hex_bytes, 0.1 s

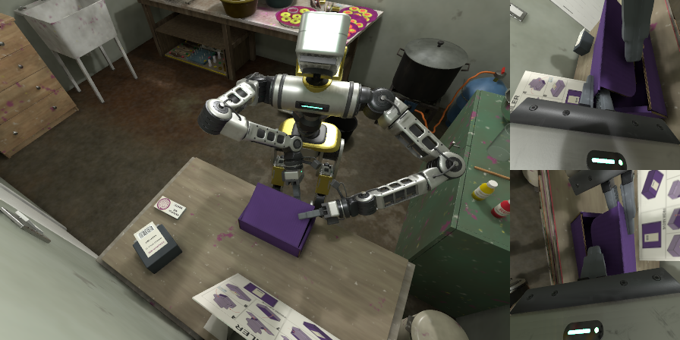R 116 841 486, 10 74 -66, -30 -61 -73, 0. L 123 825 413, -96 29 -5, 25 89 39, 7. Base. Camera 969, -4 80 60, 100 5 0

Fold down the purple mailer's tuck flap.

8357BA7738127F0805FF57FC81E80782A7FF82CF6A800800800
